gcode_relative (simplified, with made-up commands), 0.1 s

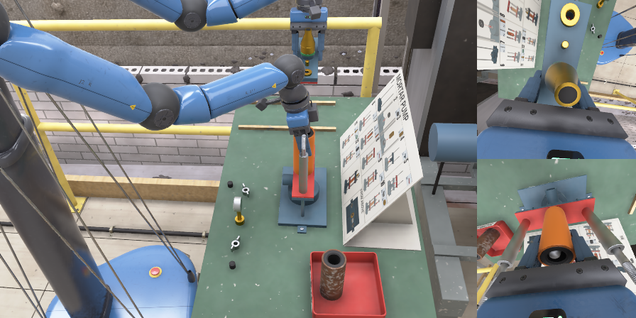R 623 49 203, 19 -3 -98, 12 99 0, 54. L 647 267 329, -3 -25 -97, -99 12 0, 56. Base. Camera 521 -893 1048, -6 73 -68, 100 1 -8

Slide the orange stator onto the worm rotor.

T1 G91 G1 X0.0 Y0.0 Z0.0 A0.0 B0.0 C0.0 S79.9
T2 G91 G1 X0.0 Y0.0 Z0.0 A0.0 B0.0 C0.0 S40.5
